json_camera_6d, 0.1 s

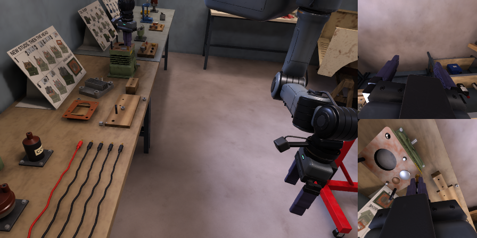R -286 -424 1406, -8 82 57, 90 30 -31, 8. L 285 184 622, -19 84 50, -25 45 -86, 94. Base. Camera 673, 8 -82 -57
{"right": {"position": [-0.286, -0.424, 1.406], "rotation": [0.424, -0.488, 0.763, 0.902, 0.304, -0.307], "gripper": 0.008}, "left": {"position": [0.285, 0.184, 0.622], "rotation": [0.949, 0.290, -0.122, -0.249, 0.453, -0.856], "gripper": 0.094}, "base": [0.000, 0.000, 0.000]}

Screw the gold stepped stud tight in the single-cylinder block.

{"right": {"position": [-0.286, -0.424, 1.407], "rotation": [0.517, -0.454, 0.726, 0.852, 0.354, -0.385], "gripper": 0.000}, "left": {"position": [0.285, 0.184, 0.622], "rotation": [0.949, 0.290, -0.122, -0.249, 0.454, -0.856], "gripper": 0.094}, "base": [0.000, 0.000, 0.000]}
